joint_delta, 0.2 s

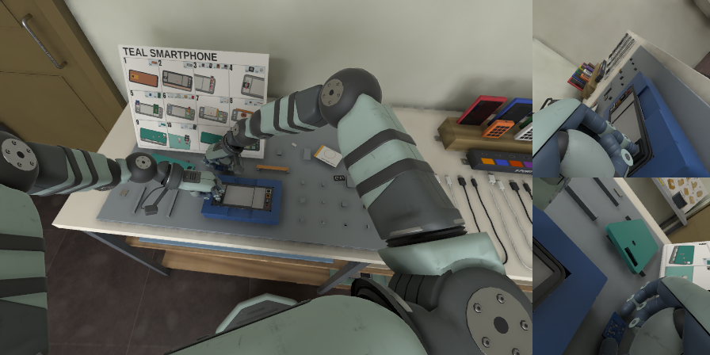R joints 103 7 32 75 -1 -12 -64, 574 -11 10, 1 1 -100, 50 86 1, 18, tips 14 18 90, 14 60 91, 6 37 63, -8 34 55. L joints 110 5 6 86 -54 -29 -81, 448 16 56, -6 -30 -95, 25 92 -31, 0, tips 18 -37 67, 14 -44 106, 5 -36 62, -8 -33 56. Torso joints 761. Base. Head -18 57. Camera 117 -20 631, 51 -17 -84, -31 -95 0

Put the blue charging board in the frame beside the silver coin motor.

R498500500492500493500501t499500500i500500500m500500500r500500500 L482493497490513505497501t500500500i501504499m500500500r500500500 T499 B500500500 E501500
